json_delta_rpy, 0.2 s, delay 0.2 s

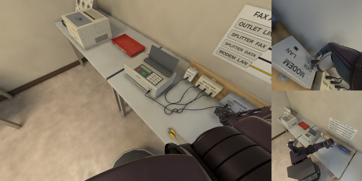R 219 -636 60, 55 -83 -4, -2 4 -100, 12, tips 13 22 105, 13 57 106, 5 36 63, -8 33 56, -18 32 50. Base. Head -19 55. Camera 118 -27 656, 54 -18 -82, -32 -95 0

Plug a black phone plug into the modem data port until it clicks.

{"arm": {"grip": 0.06, "thumb": {"thumb_x": 0.0, "thumb_y": 5.0, "thumb_z": 0.0}, "index": {"index_x": 0.1, "index_y": -6.2, "index_z": 0.0}}}
